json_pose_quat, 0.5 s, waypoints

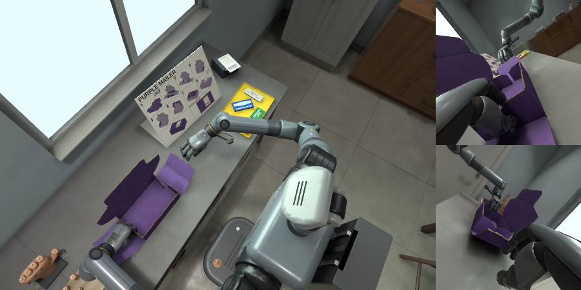R 509 -152 75, 16 40 -90, 34 83 44, 31, tips 17 23 124, 26 70 125, 6 70 125, -15 71 121. L 517 250 39, 0 -37 -93, -17 92 -36, 0, tips 18 -40 123, 24 -53 125, 6 -45 64, -14 -43 56. Camera 189 248 1232, 19 -40 -90, -83 -55 6
{"right": {"position": [0.509, -0.152, 0.075], "rotation": [0.043, 0.188, 0.956, 0.220], "gripper": 0.031, "thumb": [0.017, 0.023, 0.124], "index": [0.026, 0.070, 0.125], "middle": [0.006, 0.070, 0.125], "ring": [-0.015, 0.071, 0.121]}, "left": {"position": [0.517, 0.250, 0.039], "rotation": [0.016, 0.085, -0.979, 0.187], "gripper": 0.000, "thumb": [0.018, -0.040, 0.123], "index": [0.024, -0.053, 0.125], "middle": [0.006, -0.045, 0.064], "ring": [-0.014, -0.043, 0.056]}}

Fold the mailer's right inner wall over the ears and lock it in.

{"right": {"position": [0.512, -0.146, 0.064], "rotation": [0.043, 0.189, 0.957, 0.218], "index": [0.025, 0.071, 0.125], "middle": [0.006, 0.071, 0.125]}, "left": {"position": [0.518, 0.250, 0.025], "rotation": [0.032, 0.087, -0.978, 0.186], "thumb": [0.019, -0.054, 0.118], "index": [0.023, -0.037, 0.117], "ring": [-0.013, -0.042, 0.056]}}
